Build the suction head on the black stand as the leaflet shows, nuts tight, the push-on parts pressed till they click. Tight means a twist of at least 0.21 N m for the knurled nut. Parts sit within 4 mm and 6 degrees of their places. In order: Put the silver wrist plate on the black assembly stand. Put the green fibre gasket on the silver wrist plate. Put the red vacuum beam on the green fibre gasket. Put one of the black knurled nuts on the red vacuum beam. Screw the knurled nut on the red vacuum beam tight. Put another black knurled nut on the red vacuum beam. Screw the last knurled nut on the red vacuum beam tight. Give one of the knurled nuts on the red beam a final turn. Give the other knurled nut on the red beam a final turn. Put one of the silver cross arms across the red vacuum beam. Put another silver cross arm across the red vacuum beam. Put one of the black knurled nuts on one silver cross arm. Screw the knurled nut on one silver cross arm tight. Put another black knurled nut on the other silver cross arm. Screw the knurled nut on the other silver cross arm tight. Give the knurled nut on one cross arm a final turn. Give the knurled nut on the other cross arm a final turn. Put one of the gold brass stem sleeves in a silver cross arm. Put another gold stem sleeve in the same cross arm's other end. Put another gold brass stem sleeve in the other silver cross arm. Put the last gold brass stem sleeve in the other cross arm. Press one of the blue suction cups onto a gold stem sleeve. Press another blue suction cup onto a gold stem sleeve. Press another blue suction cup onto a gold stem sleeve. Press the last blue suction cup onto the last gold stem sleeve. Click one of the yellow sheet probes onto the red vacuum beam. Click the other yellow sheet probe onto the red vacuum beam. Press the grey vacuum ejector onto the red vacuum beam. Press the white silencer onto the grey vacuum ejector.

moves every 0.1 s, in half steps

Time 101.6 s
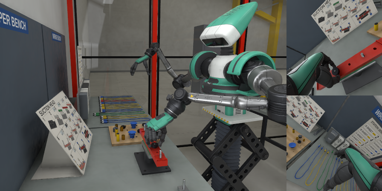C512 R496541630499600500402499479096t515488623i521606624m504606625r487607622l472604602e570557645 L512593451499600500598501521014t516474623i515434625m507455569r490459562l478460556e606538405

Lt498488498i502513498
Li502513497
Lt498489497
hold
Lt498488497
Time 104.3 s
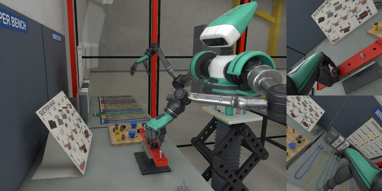C512 R496541630499600500402499479096t515488623i521606624m504606625r487607622l472604602e570557645 L512593451499600500598501521013t515473624i515434626m507455569r490459562l478460556e606538405

hold
Li502513496
Lt501491498i502509498
Lt500499499i501502499
Lt500504500i500497500
hold
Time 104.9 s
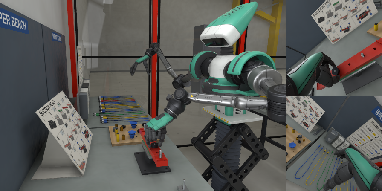C512 R496541630499600500402499479096t515488623i521606624m504606625r487607622l472604602e570557645 L512593451499600500598501521016t516475624i516433626m507455569r490459562l478460556e606538405

Li500498500
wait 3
Li499499500m500500502r500500501l500500501
Li499499499r499500502l500500502
Lm500500502
Lt500495500i500506500m500501504r500501503l501501503
Li500504500
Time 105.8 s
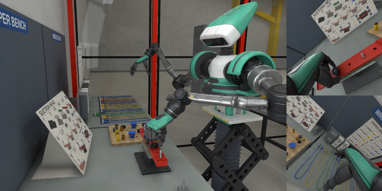C512 R496541630499600500402499479096t515488623i521606624m504606625r487607622l472604602e570557645 L512593451499600500598501521018t515476624i515431625m507456572r490459565l478460558e606538405

Lt500495500i500505500
Lt500498499
Lt500494498i501508498m500500498r500500498l500500498
Lt501490498i502511497m500500497r500500497
Lm500500497r500500497l501500497
Lt501490498i501510497m500500497r500500497
Lt500492498i500509498m500500497r500500497l501499497
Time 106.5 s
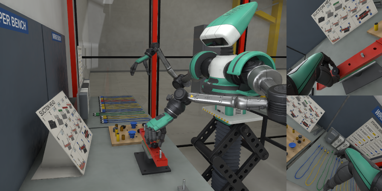C512 R496541630499600500402499479096t515488623i521606624m504606625r487607622l472604602e570557645 L512593451499600500598501521013t515473624i516434625m507456571r490460563l479461557e606538405

Lt500495499i500506499m500500497r500500497
Lt500496499i500505499m500500497l500500498
Li501505499r500499499l499499499
hold
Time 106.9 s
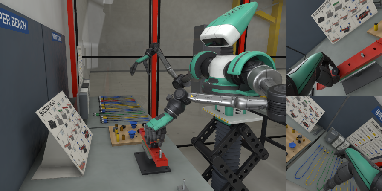C512 R496541630499600500402499479096t515488623i521606624m504606625r487607622l472604602e570557645 L512593451499600500598501521014t515474624i515434626m507456567r490460560l479460554e606538405

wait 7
Lt501494499i501506499m500500501r500500501l500500501
Lt500504500i500496500m500500502r500500502l500500502
Lt500505500i500495500m500500503r500500503
Li499496500m500500503l500500502
Lt501502500m500500503r500500502
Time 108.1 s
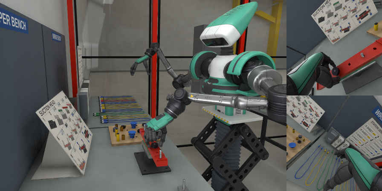C512 R496541630499600500402499479096t515488623i521606624m504606625r487607622l472604602e570557645 L512593451499600500598501521020t515478624i515429626m507456570r490459563l478459556e606538405

Lt502501500r500500502l501501502
Lt502499500i500501500m500500502
Lt501495499i500505499r500500502
Lt500489499i501511499l500500501
Lt500486498i502514498m500499501
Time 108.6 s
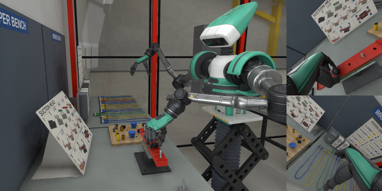C512 R496541630499600500402499479096t515488623i521606624m504606625r487607622l472604602e570557645 L512593451499600500598501521014t517474624i515433625m507456572r491459565l479460558e606538405

Lt497489498i502513498
Li502512497
Lt495489497i503512496
Lt495488497i504512496m500500501r500500501
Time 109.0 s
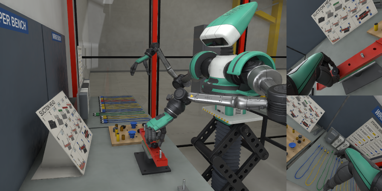C512 R496541630499600500402499479096t515488623i521606624m504606625r487607622l472604602e570557645 L512593451499600500598501521013t515473624i516434626m507456573r490459566l479460559e606538405

Lt495487497i505513496
Lt495486498i505513497l500500501
Lt496485498i504514497
Lt498485499i502514497
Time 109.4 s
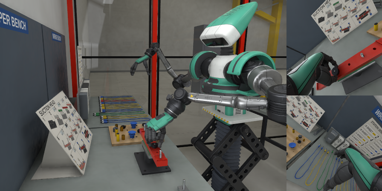C512 R496541630499600500402499479096t515488623i521606624m504606625r487607622l472604602e570557645 L512593451499600500598501521009t506470624i524437626m507456574r490459566l479460559e606538405

Lt501485499i500514497
Lt496499500i504501500
Lt495502500i505498500
Lt495503500i504496500
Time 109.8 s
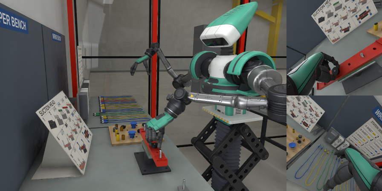C512 R496541630499600500402499479096t515488623i521606624m504606625r487607622l472604602e570557645 L512593451499600500598501521004t499467624i531440626m507456574r490459567l478460560e606538405

Lt500506500i499494500
Lt509508500i492492500
L502500501t516509500i485492500
Lt517506499i485494500
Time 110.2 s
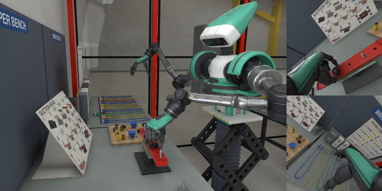C512 R496541630499600500402499479096t515488623i521606624m504606625r487607622l472604602e570557645 L512593451499600500598501521017t506475625i524431626m507456574r490459567l478460560e606538405

Lt511500499i491501500
Lt505493499i497508499
Lt501487498i501514498
Lt498488498i502513498
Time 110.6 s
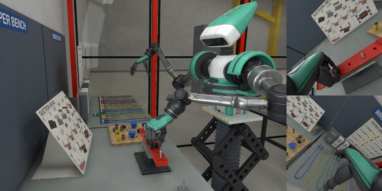C512 R496541630499600500402499479096t515488623i521606624m504606625r487607622l472604602e570557645 L512593451499600500598501521012t517472624i515434626m507456574r490459567l478460560e606538405

Lt497490498i502511497
Lt496490498i502511497
Lt496489497i504512496
Lt495488497i505512496
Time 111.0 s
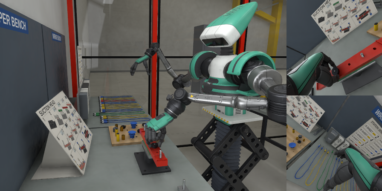C512 R496541630499600500402499479096t515488623i521606624m504606625r487607622l472604602e570557645 L512593451499600500598501521012t513472624i517435626m507456574r490459567l478460560e606538405

Lt495487498i505513497
Lt496486498i504513497
Lt497485499i502514497
Li501514496
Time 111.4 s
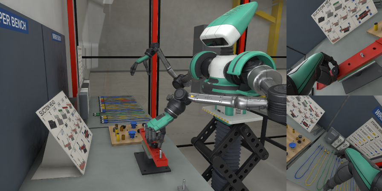C512 R496541630499600500402499479096t515488623i521606624m504606625r487607622l472604602e570557645 L512593451499600500598501521006t504468624i527439626m507456574r490459567l478460560e606538405

Lt496498500i504502500
Lt496501500i504499500
Lt495503500i504497500
Lt498504500i502495500
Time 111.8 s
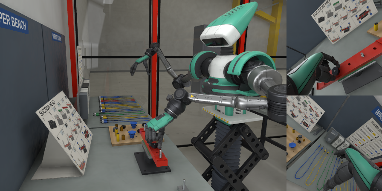C512 R496541630499600500402499479096t515488623i521606624m504606625r487607622l472604602e570557645 L512593451499600500598501521006t498468625i532440626m507456574r490459567l478460560e606538405

Lt505507500i495492500
Lt513509500i487491500
Lt517508500i483494500
Lt514503499i488499500
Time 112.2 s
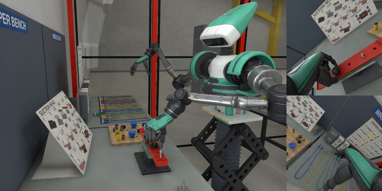C512 R496541630499600500402499479096t515488623i521606624m504606625r487607622l472604602e570557645 L512593451499600500598501521019t509477625i520430626m507456574r490459567l478460560e606538405

Lt507495498i495505499
Lt502489498i500512498
Lt501486498i502514498
Lt498489498i502512498
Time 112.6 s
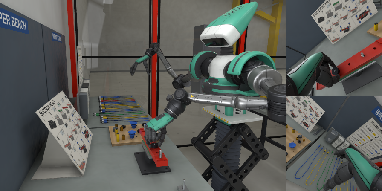C512 R496541630499600500402499479096t515488623i521606624m504606625r487607622l472604602e570557645 L512593451499600500598501521013t516473624i515435626m507456574r490459567l478460560e606538405

Lt497490498
Lt496489498i503512497
Lt495488497i504512496
Lt495487497i506513496
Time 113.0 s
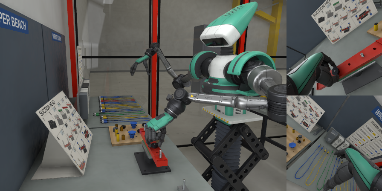C512 R496541630499600500402499479096t515488623i521606624m504606625r487607622l472604602e570557645 L512593451499600500598501521012t512472624i518435626m507456574r490459567l478460560e606538405

Lt495486498
Lt497485498i504514496
Lt498485499i501514497
Lt501485498i500514497
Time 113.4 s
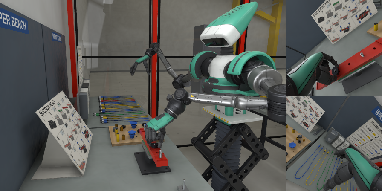C512 R496541630499600500402499479096t515488623i521606624m504606625r487607622l472604602e570557645 L512593451499600500598501521006t503468624i528439626m507456574r490459567l478460560e606538405

Lt495499500i503501500
Lt495502500i505498500
Lt496503500i504496500
Lt502506500i498494500
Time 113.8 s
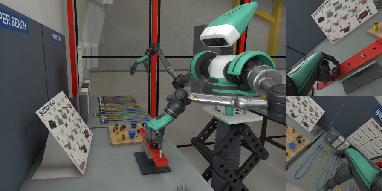C512 R496541630499600500402499479096t515488623i521606624m504606625r487607622l472604602e570557645 L512593451499600500598501521007t497469625i533439626m507456574r490459567l478460560e606538405

Lt510508500i490492500
Lt517509500i484492500
Lt516506499i486495500
Lt509499499i492502500
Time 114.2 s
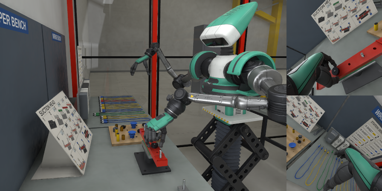C512 R496541630499600500402499479096t515488623i521606624m504606625r487607622l472604602e570557645 L512593451499600500598501521020t513478625i517429626m507456574r490459567l478460560e606538405

Lt503491499i498509499
Lt501486498i501514498
Lt498488498i502513497
Lt497489498
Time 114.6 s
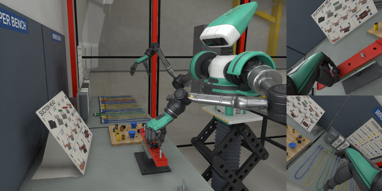C512 R496541630499600500402499479096t515488623i521606624m504606625r487607622l472604602e570557645 L512593451499600500598501521013t516473624i515434626m507456574r490459567l478460560e606538405

L500500500t496489498i503512497
Lt495488497i504513496
Lt495487497i505513496
Lt495486497i505514496
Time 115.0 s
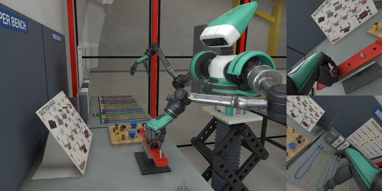C512 R496541630499600500402499479096t515488623i521606624m504606625r487607622l472604602e570557645 L512593451499600500598501521012t511472624i519435626m507456574r490459567l478460560e606538405

Lt496485498i504514497
Lt497485498i503515497
Lt499485498i501515497
Lt493497500i504503500
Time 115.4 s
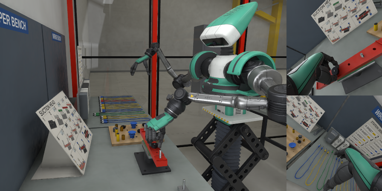C512 R496541630499600500402499479096t515488623i521606624m504606625r487607622l472604602e570557645 L512593451499600501598501521006t505469625i528440626m507456574r490459567l478460560e606538405

Lt492500499i504498500
Lt492501499i505496500
Lt498503499i501494500
Lt507508500i494492500
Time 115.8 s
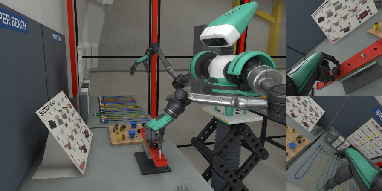C512 R495541630499600500402499479096t515488623i521606624m504606625r487607622l472604602e570557645 L512593451499600500598501521008t496470624i533438626m507456574r490459567l478460560e606538405

Lt515509500i486491500
Lt518507500i484494500
Lt512501500i489499500
Lt506494499i496507499
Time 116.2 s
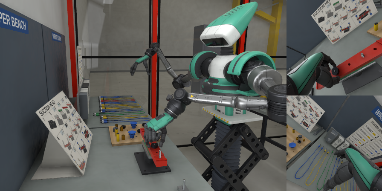C512 R496541630499600500402499479096t515488623i521606624m504606625r487607622l472604602e570557645 L512593451499600500598501521020t515478625i516430626m507456574r490459567l478460560e606538405

Lt501488498i500513498
Lt501487497i502514497
Lt497489498
Lt497489498
Lt496489498i504512497
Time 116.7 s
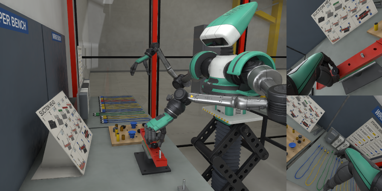C512 R496541630499600500402499479096t515488623i521606624m504606625r487607622l472604602e570557645 L512593451499600500598501521012t515472624i516434626m507456574r490459567l478460560e606538405

Lt495488497i505513496
Lt494487497i506513496
Lt494486498i504514497
Lt495485498i503514497
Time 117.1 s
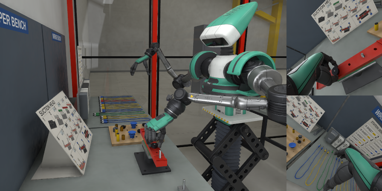C512 R496541630499600500402499479096t515488623i521606624m504606625r487607622l472604602e570557645 L512593451499600500598501522009t509471625i524437626m507456574r490459567l478460560e606538405

Lt496485498i501514497
Lt498485497i500514496
Lt498491499i500509498
Lt494497499i503500499
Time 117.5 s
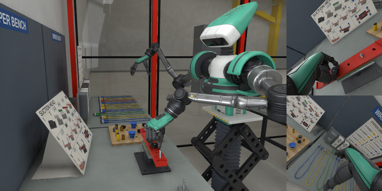C512 R496541630499600500402499479096t515488623i521606624m504606625r487607622l472604602e570557645 L512593452499600501598501521004t504468625i529443625m507456574r490459567l478460560e606538405

Lt491501499i505495501
Lt494503499i503494501
Lt503507499i497491500
Lt512509500i489491500
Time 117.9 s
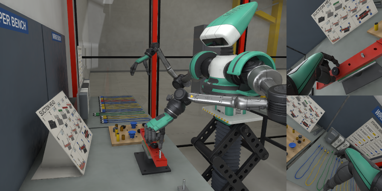C512 R495541630499600500402499479096t515488623i521606624m504606625r487607622l472604602e570557645 L512593451499600500598501521012t500472624i530435626m507456574r490459567l478460560e606538405

Lt516508500i485493500
Lt499499500i501501500
Lt501499500i499500500
Lt505501500i495498500m499501500l500501500
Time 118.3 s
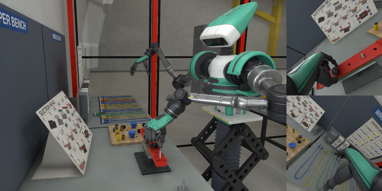C512 R496541630499600500402499479096t515488623i521606624m504606625r487607622l472604602e570557645 L512593451499600500598501521017t508475625i523431626m507456574r490459567l478460560e606538405

Lt509503500
hold
L500490500t502503499i498497499
L502468501t500503500e496484499
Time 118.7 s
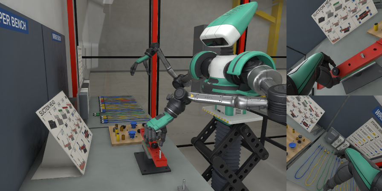C512 R496541630499600500402499479096t515488623i521606624m504606625r487607622l472604602e570557645 L512592451499600501598501521022t515479624i516427625m506457574r490459567l478461560e606538405

L500448516500502500500
L496438543500508500500t500501500
L493442572498512499500
L492460595498516499500
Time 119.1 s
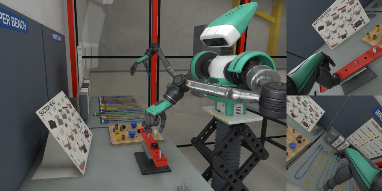C512 R496540630499600500402499479096t515488623i521606624m504606625r487607622l472604602e570558645 L511580462499600500599501515024t515481624i516426625m506457574r490459567l478461560e600536406

L490478603501518498500
L491490606501518498500
L491496609500518500500e421514539
L491502609500518500500
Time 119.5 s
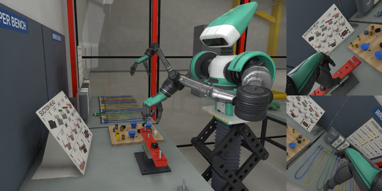C512 R496540630499600500402499479096t515488623i521606624m504606625r487607622l472604602e570557645 L509578484500600500600500502024t515481624i516426625m506457574r490459567l478461560e585540413

L492506607500518500500
L492510607500518500500
L491514606500518500500
L491516606500520500500e438512563
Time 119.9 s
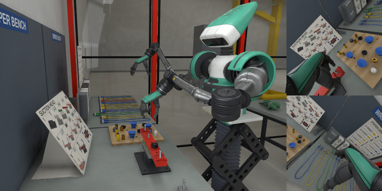C512 R496541630499600500402499479096t515488623i521606624m504606625r487607622l472604602e570557645 L508581507500600500599500489024t515481624i516426625m506457574r490459567l478461560e570544425

L493518606500520500500e443510567
L493518606502518501500e449512569
L493522606502518501500e453514573
L492526605502518501500e459514575
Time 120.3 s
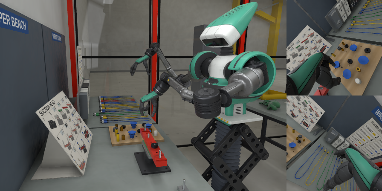C512 R496541630499600500402499479096t515488623i521606624m504606625r487607622l472604602e570558645 L506585529500600500597500475024t515481624i516426625m506457574r490459567l478461560e558547440

L490528603500518500500e465514577
L492532602500518500500e471514580
L493536600502518501500e477514579
L493540600502518501500e482514578
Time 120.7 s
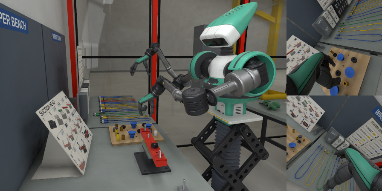C512 R496541630499600500402499479096t515488623i521606624m504606625r487607622l472604602e570558645 L505591548501600499593499464024t515481624i516426625m506457574r490459567l478461560e552549457

L492546595502518501500e488514578
L492552589502516501500
L493556572502512501500
L496552546
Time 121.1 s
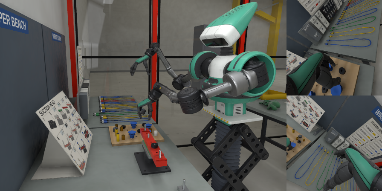C512 R496541630499600500402499479096t515488623i521606624m504606625r487607622l472604602e570558645 L504603568501600499588499453024t515481624i516426625m506457574r490459567l478461560e550552474

L499538520
L499520504
L500506500
hold
hold
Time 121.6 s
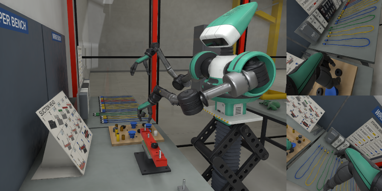C512 R496541630499600500402499479096t515488623i521606624m504606625r487607622l472604602e570558645 L504607570500600500588500453024t515481624i516426625m506457574r490459567l478461560e551555477

hold
hold
hold
L500512497
L498524496
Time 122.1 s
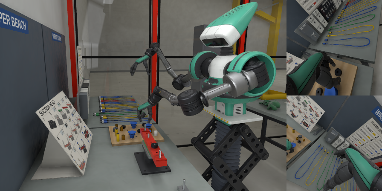C512 R496541630499600500402499479096t515488623i521606624m504606625r487607622l472604602e570558645 L504609570500600500588500453024t515481624i516426625m506457574r490459567l478461560e551555476

L497530497
L498526499
L500516500
hold
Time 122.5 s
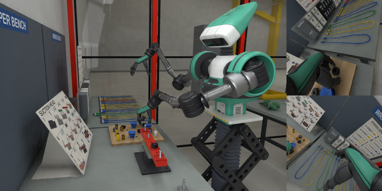C512 R496541630499600500402499479096t515488623i521606624m504606625r487607622l472604602e570558645 L503613570500600500588500453024t515481624i516426625m506457574r490459567l478461560e552557477

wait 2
Lt500494500i499504500
Lt500489500i499510500
Lt500489500i500511500
Lt501496499i501504499r500500499l501500499
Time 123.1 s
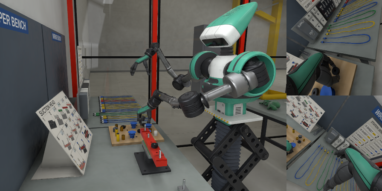C512 R496541630499600500402499479096t515488623i521606624m504606625r487607622l472604602e570558645 L503613570500600500588500453013t515473625i515432626m506457574r490459567l478461560e552557477

Lt501493498i502507498m500500497r500500497l501500497
Lt501491497i501508497
L501496498i500509498m500500497r499500497l501500497
L501474496i501509498m500500497r499500497
